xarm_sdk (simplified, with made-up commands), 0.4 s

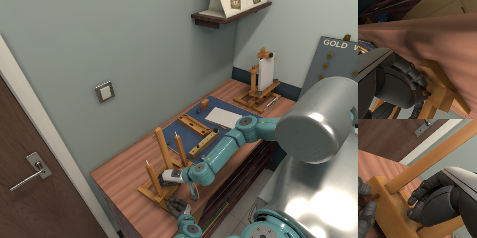R 522 140 867, 39 6 -92, 81 45 37, 3, tips 15 41 123, 24 58 125, 6 58 125. L 454 187 847, 98 7 -19, 3 87 48, 4, tips 15 -38 124, 24 -55 125, 7 -59 125. Base. Camera 72 460 1696, 56 -53 -64, -72 -69 -6
right.set_servo_cartesian([521.5, 139.9, 867.2, 158.1, 7.1, 116.2])
right.set_gripper_position(22)
right.move_thumb(15.4, 40.8, 122.8)
right.move_index(23.9, 58.4, 125.0)
right.move_middle(6.1, 58.4, 125.3)
left.set_servo_cartesian([453.6, 186.9, 847.0, 111.1, 58.7, 112.3])
left.set_gripper_position(32)
left.move_thumb(14.9, -38.2, 123.9)
left.move_index(23.6, -55.1, 124.7)
left.move_middle(6.8, -58.6, 124.7)
base.move(0.0, 0.0, 0.0)

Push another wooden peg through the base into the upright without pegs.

right.set_servo_cartesian([517.4, 137.9, 854.1, 159.2, 7.2, 116.4])
right.set_gripper_position(373)
right.move_thumb(19.6, 0.7, 125.6)
right.move_index(23.9, 58.5, 125.0)
right.move_middle(6.1, 58.5, 125.3)
left.set_servo_cartesian([474.2, 190.0, 843.3, 111.1, 58.7, 112.5])
left.set_gripper_position(0)
left.move_thumb(16.5, -52.5, 118.8)
left.move_index(22.3, -49.2, 122.2)
left.move_middle(6.1, -48.7, 119.9)
base.move(0.0, 0.1, 0.0)
